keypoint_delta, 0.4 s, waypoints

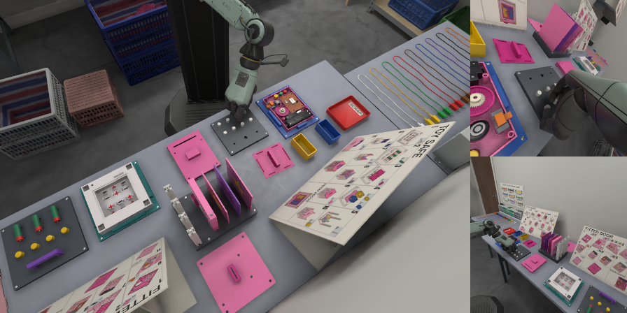R 38 755 553, 0 100 0, -47 0 -88, 6, tips 23 38 129, 24 75 131, 8 53 90, -13 48 80. Base. Camera 770, 1 89 45, 100 -1 0

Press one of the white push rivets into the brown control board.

R500500500497499494503499505t499503500i501494500m500499499r500501500 B500500500
